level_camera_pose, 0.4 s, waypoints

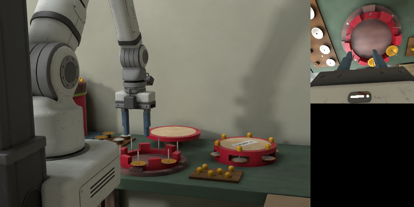R -62 296 1292, 1 100 1, 92 0 -39, 55. Base. Camera 397, 0 16 99, 100 2 0
R485574573501600501592500461055 B500500500

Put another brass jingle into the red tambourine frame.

R455574595500600501596500473055
